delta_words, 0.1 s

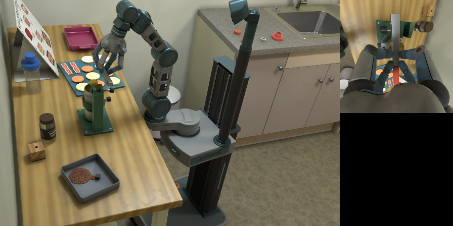R -182 841 1377, -32 93 -17, -90 -24 37, 23, tips 0 -22 154, 20 0 154, 0 20 154, -21 0 154. Base. Camera 2173, 7 60 80, 99 -11 0

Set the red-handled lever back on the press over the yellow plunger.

R left 34 down 6 away 3 tipaway 1 cw 4 tipright 2 close 15t500516491i474500484m500474484r527500483
